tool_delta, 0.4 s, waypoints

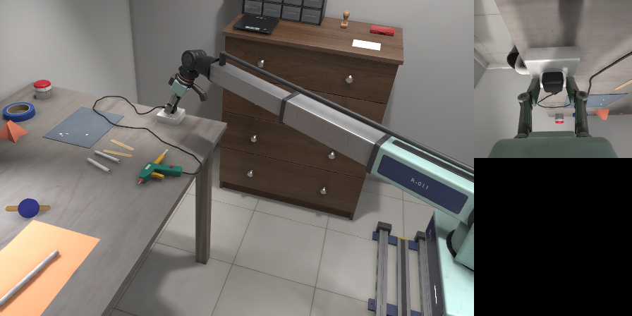R -205 798 1427, -40 91 12, -29 -1 -96, 48. Base. Camera 855, 3 58 81, 100 -6 0

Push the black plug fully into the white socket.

R500500459500500499500 B500500500
